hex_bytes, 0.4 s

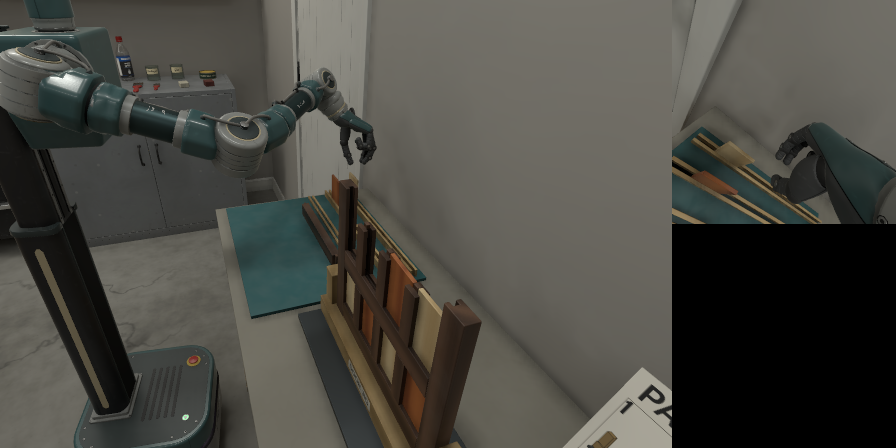R 63 398 1033, 5 98 -17, 94 1 33, 21, tips 15 29 125, 23 65 126, 6 65 126, -10 41 66, -21 40 59. Base. Camera 571, 1 51 86, 100 -1 0

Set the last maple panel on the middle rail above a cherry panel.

A3287D97E7FC80C802C88800800800800800800800800800800800800800800800800800800
